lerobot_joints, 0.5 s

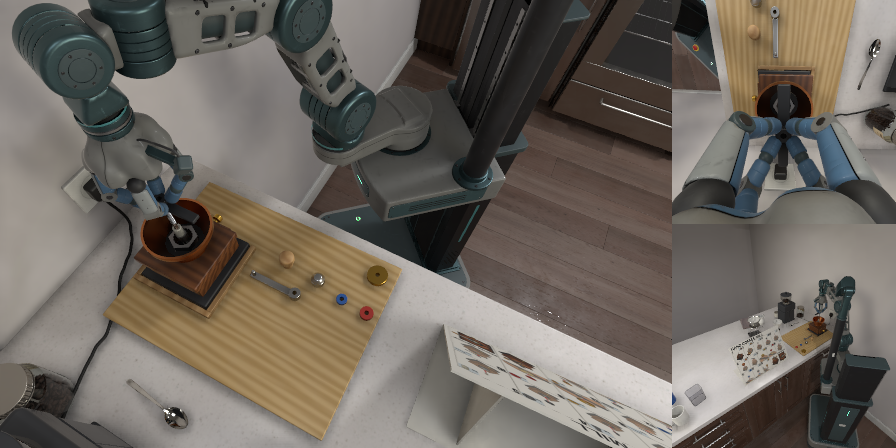R joints -16 -13 14 68 0 98 25, 548 232 1152, 0 0 -100, 100 9 0, 16, tips 0 -18 157, 17 0 158, 0 18 157, -19 0 157. Torso joints 581. Base. Camera 377 648 1699, -13 -49 -87, -97 24 1
{"j1.pos": -16.2, "j2.pos": -13.3, "j3.pos": 14.2, "j4.pos": 67.8, "j5.pos": 0.0, "j6.pos": 98.0, "j7.pos": 24.5, "grip.pos": 10, "thumb_x.pos": 0.0, "thumb_y.pos": -17.6, "thumb_z.pos": 157.0, "index_x.pos": 16.6, "index_y.pos": 0.0, "index_z.pos": 157.6, "middle_x.pos": 0.0, "middle_y.pos": 17.6, "middle_z.pos": 157.0, "ring_x.pos": -18.7, "ring_y.pos": 0.0, "ring_z.pos": 157.5, "t1.pos": 580.8, "forward.pos": 0.0, "left.pos": 0.0, "turn_left.pos": 0.0}

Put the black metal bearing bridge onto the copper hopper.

{"j1.pos": -16.0, "j2.pos": -13.6, "j3.pos": 13.9, "j4.pos": 69.4, "j5.pos": 0.0, "j6.pos": 96.8, "j7.pos": 24.6, "grip.pos": 1, "thumb_x.pos": 0.0, "thumb_y.pos": -6.6, "thumb_z.pos": 152.0, "index_x.pos": -2.3, "index_y.pos": 0.0, "index_z.pos": 147.0, "middle_x.pos": -1.0, "middle_y.pos": 0.6, "middle_z.pos": 148.0, "ring_x.pos": 1.3, "ring_y.pos": 0.0, "ring_z.pos": 146.5, "t1.pos": 580.8, "forward.pos": -0.2, "left.pos": 0.0, "turn_left.pos": 0.0}
